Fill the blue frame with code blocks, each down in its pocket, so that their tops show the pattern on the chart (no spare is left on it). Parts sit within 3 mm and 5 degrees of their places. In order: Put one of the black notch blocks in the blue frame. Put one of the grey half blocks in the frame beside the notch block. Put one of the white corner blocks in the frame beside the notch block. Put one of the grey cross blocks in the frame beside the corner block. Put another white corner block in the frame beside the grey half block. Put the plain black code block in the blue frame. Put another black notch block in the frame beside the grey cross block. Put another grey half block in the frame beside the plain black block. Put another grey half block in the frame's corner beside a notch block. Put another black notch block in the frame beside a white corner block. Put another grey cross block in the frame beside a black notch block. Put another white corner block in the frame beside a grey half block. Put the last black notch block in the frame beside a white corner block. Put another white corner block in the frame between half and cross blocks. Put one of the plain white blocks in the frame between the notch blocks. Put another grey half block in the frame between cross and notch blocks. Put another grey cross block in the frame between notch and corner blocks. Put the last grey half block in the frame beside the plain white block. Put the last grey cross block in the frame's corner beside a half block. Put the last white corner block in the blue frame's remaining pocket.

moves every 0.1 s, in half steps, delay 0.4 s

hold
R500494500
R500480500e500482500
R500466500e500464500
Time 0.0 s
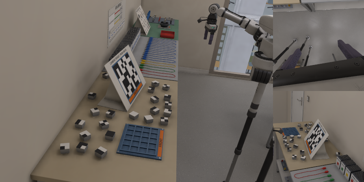C527 R640629712500600500496500600110e713597665

R500460500e503456500
R501468499e501466501
R500482500e499480501
hold
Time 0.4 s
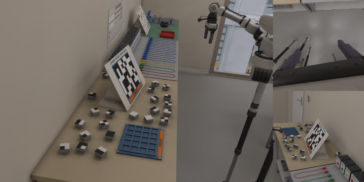C527 R640626712500600500496500600110e713596665

hold
hold
hold
R485506481500502500460
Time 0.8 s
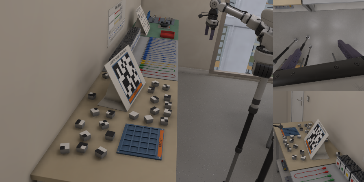C527 R640621712500600500496500600110e713589665

R467512456500504500460
R444522426500508500460
R427528405500512500500e480494504
R416534394500512500460e469490504
R416536391500512500468e458490507
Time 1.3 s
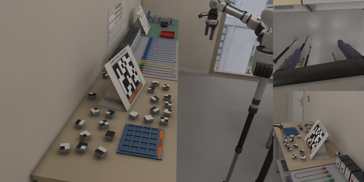C527 R639621711500600500497500600110e713589665

R417538393499512499500e451496509
R417538393497512500500e442494509
R417540393499512501500e433508514
R417540393500512500500e421528520
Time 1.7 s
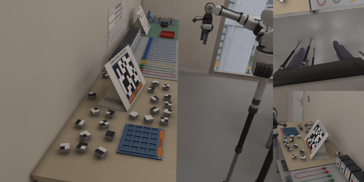C527 R625626694500600501504499600077e709588666

R418542394500512500500e413526514
R417544395499512501500e410512503
R419546397499512501500e406504495
R419550397500510500500e402506491
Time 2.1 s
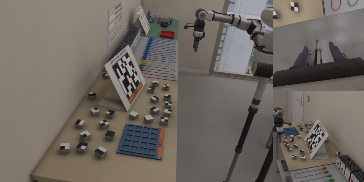C527 R608634672500600501512499599060e697587668

R420554398500510500500e395508484
R422558399499512501500e396514480
R423564404500512503500e397522475
R426570406500510503500e400528470
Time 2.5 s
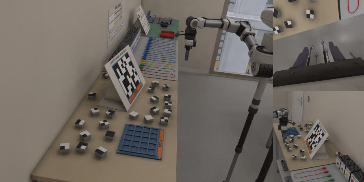C527 R591643650500600500521500598060e679591670

R435578417499508501500e408536469
R447582434499508501500e424540473
R466570460e448536482
R482554481e474526492
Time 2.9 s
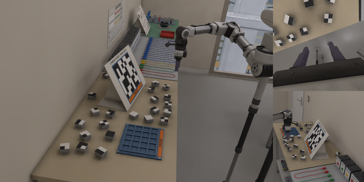C527 R574655630500600500529500596060e657593666

R493528496
hold
R501500501
R501500501
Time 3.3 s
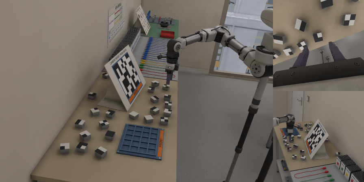C527 R563671615500600500533500594060e641601660

R501506501
R506534503
R511566502501498499500
R511584502501496499500e499536507
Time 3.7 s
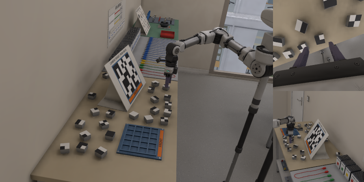C527 R562675615500600500533500594060e640602660

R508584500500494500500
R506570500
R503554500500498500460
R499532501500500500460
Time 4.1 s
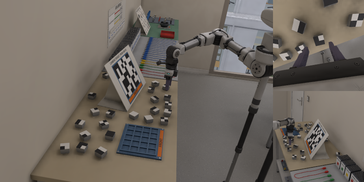C527 R564681615500600500533500594060e640606661

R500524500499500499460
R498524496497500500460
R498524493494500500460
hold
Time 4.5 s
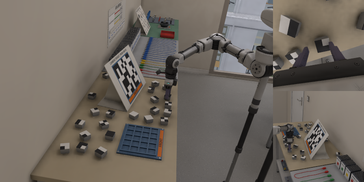C527 R565695615500600501530499595060e639613662

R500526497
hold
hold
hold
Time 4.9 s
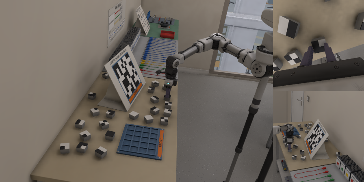C527 R565694615500600502531498595029e638612661

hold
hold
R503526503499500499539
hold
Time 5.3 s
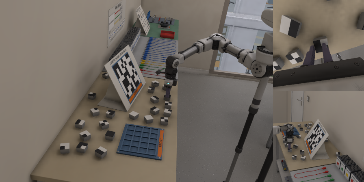C527 R564694615500600501530499595021e638613661

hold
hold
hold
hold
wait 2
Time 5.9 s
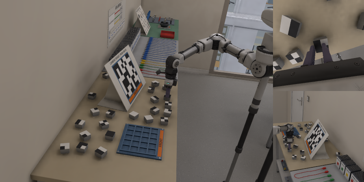C527 R564695615500600501530499595024e638613662

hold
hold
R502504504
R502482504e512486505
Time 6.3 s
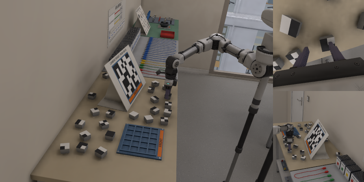C527 R565695614500600502530498595059e638613661

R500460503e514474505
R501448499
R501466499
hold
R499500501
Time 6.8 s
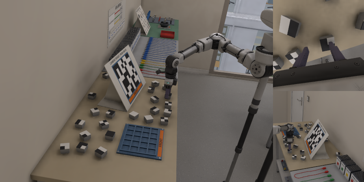C527 R565693615501600501530499595060e639612662

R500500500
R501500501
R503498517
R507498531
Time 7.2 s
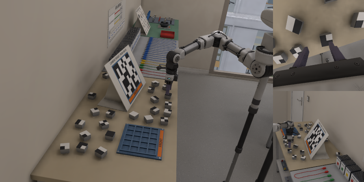C527 R565687615500600500530500595060e640608662

R507498537
R507502531
R504504520
hold
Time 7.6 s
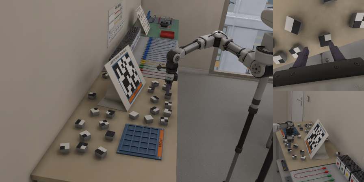C527 R565686617500600500531500595060e641608662

hold
hold
R501522499e496506499
R503542497500502500500e493516499
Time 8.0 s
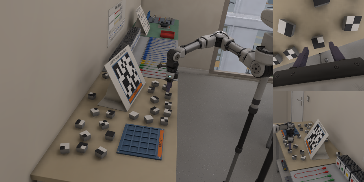C527 R566687623500600500530500595060e645609664

R503552497e494522500
R500546500500500500460e494522500
R500532500501500501460
R500516500501500501460
hold
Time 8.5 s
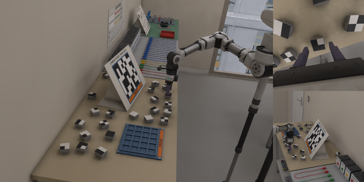C527 R567692622500600500531500595060e644610664

R500500500500500500460
R500500500499500499490
R499500499500500500490
R499500499499500501490
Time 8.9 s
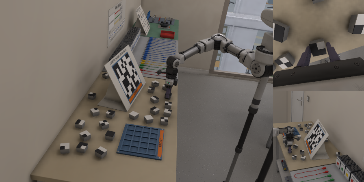C527 R567698622500600501531499595040e643613664

hold
hold
hold
R498476496
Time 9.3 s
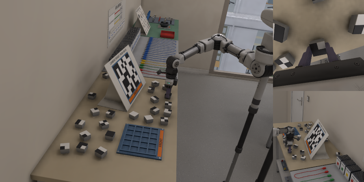C527 R567698622500600501531499595040e643614664

R497452483
R485442440501498499500e468468476
R471450393501494499500e435472453
R460464364e413486435
R460476358500494500500e414492428
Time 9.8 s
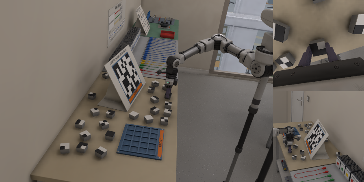C527 R567696622500600500531500595040e643613665

R461484357499494501500e414500420
R461486357499492501500e418502412
R460488356499494501500e420506404
R460492356500494500500e426508395
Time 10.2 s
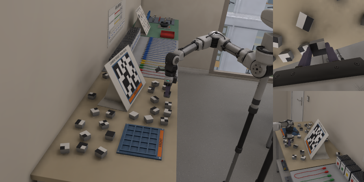C527 R561686604500600501529499596040e632608657

R460494356499494501500e431510386
R460496356499492501500e439514380
R458498357499492501500e449518376
R460500358499494501500e457516367
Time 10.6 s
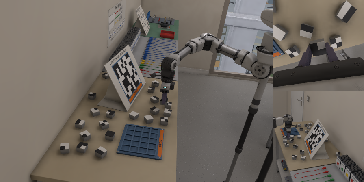C527 R553683574500600500524500597040e615608639

R461504365500494503500
R466508378500494503500
R474512408
R481516441499498501500
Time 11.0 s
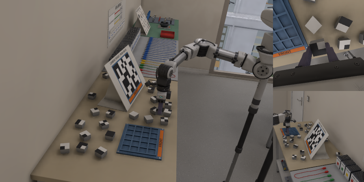C527 R545682545501600500520500598040e602611614

R489510473
hold
hold
hold
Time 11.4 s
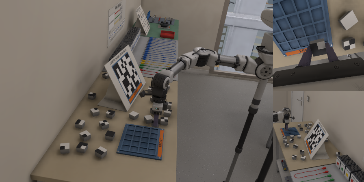C527 R538684520500600501516499599040e597616589

hold
R504504498500498500500
R507508498
R506516497e500502500
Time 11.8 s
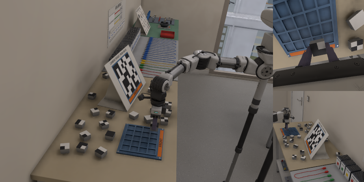C527 R537686517500600500516500599040e596618585

R501522499501500499500e501508496
R500528500e501510496
R500532500
R500532500
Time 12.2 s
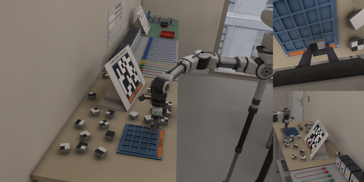C527 R538687517500600500515500599040e596618585

R500528500
R499520501
R499512501499500501515
R500508500
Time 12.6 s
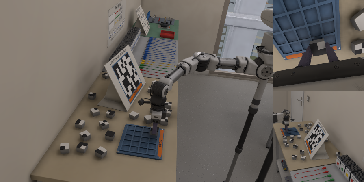C527 R538693517501600501515499599040e596620584

R500502500500500500500
hold
hold
hold
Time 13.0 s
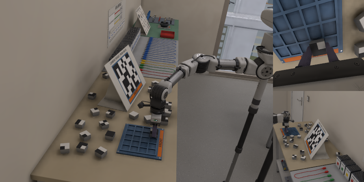C527 R538696517500600500515500599040e596622584

R500476503500500500505
R500452511500504500500
R503438552500518500500e502460557
R506446596500532500500e506454593
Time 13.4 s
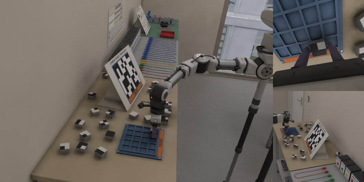C527 R538697517500600500515500599055e596623584

R507462627500540500500e515458618
R509478634500544500500e524474621
R510492638501546499500e531482616
R509500637500546497500e535486606
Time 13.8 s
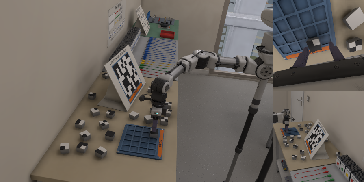C527 R538687523500600500522500597060e596618589

R507508630500542497500e539486593
R507514616500538500500e537494581
R507520586501528499500
R505520554500518500500
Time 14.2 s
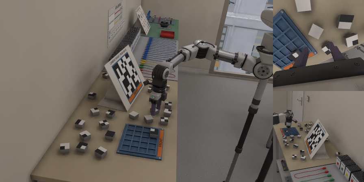C527 R540683550500600500551500586060e601612613

R502516524
hold
hold
hold
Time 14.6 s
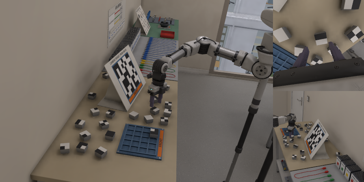C527 R542686571500600500570500572060e609610629

R500520503
R500540503501498499500
R500552503
R500546500500498500460
R500530500499500501460e497508497
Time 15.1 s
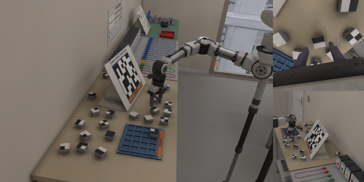C527 R542687573500600500571500570060e610612631

R500514500500500500460e500498497
Re500502500
hold
R499500501499500501460
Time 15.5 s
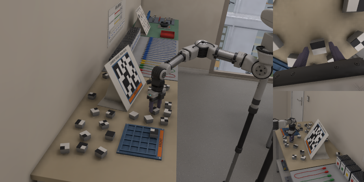C527 R542697573500600500570500571060e609617631

R500502500500500500490
R500502500500500500490
R499502499500500500490
R500502500
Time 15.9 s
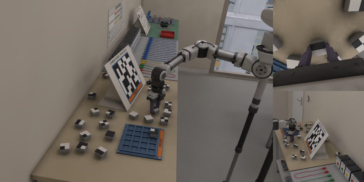C527 R542698574500600500570500571040e609617631

hold
hold
hold
R500476497500496500500
R500452489500488500500
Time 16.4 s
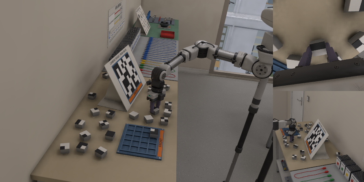C527 R542698574500600500571500571040e609617631

R497440453500458500500e489472473
R494448418500426500500e476480447
R492462397501406501500e468490429
R492474394500402500500e471498426
R492482394500400500500e470504418
R492484394500400500500e473508415
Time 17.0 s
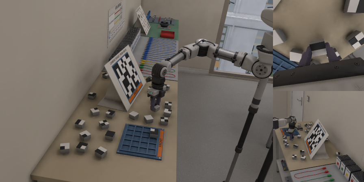C527 R541690570500600500561500579040e608614629

R492490394499400501500e474512410
R491494393499398501500e481510409
R491498393499398501500e484514400
R492498394499400501500e489518400
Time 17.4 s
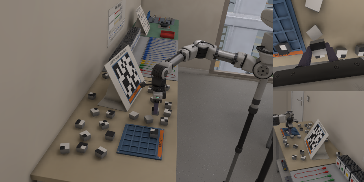C527 R539684549500600500498500600040e601613614

R492504400499406501500e497516401
R493508411499414501500e501518405
R495514432500434503500e503516423
R497516456500458503500e502514448
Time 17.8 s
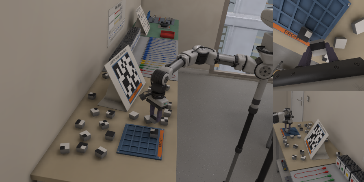C527 R537683527500600500433500574040e597616595

R498512479500480500500e505506474
R498504493500492500500
hold
hold
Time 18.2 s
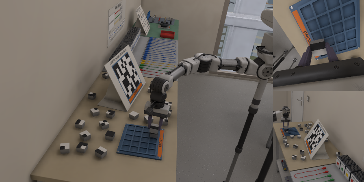C527 R536685509500600500403500524040e597619576

R500512500
R499524499
R499532499
R500534500
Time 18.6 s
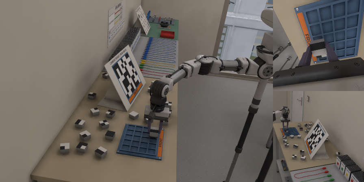C527 R536686506500600500401500514040e597620572

R501532501
R500528503
R500520503
R500512500500500500515
